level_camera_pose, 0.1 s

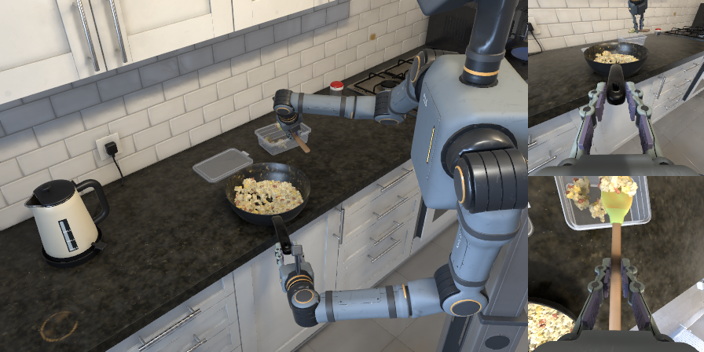R 73 870 1442, 16 84 51, 88 -35 30, 15. L 25 887 886, -15 16 97, 99 0 16, 30. Camera 999, -2 59 81, 100 4 0
R518717610516584551588465530015 L506722471485516597599500516030

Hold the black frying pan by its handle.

R520715612533579551572444541000 L506722472485516597599500516000
